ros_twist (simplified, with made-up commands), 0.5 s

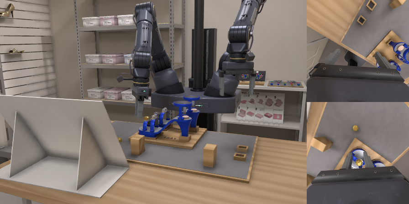R 522 -108 901, 6 -8 -100, -77 -64 0, 34. L 401 270 994, 0 0 -100, 50 -87 0, 110. Base. Camera 1524 409 1199, -89 -40 -22, -40 91 -2

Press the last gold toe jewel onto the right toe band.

right_twist: {linear: {x: 0.102, y: -0.111, z: -0.104}, angular: {x: 0.14, y: 0.11, z: -0.07}}
right_gripper: {position: 0.034}
left_twist: {linear: {x: 0.000, y: -0.001, z: 0.000}, angular: {x: 0.00, y: 0.00, z: 0.00}}
left_gripper: {position: 0.110}
cmd_vel: {linear: {x: 0.000, y: 0.000}, angular: {z: 0.000}}
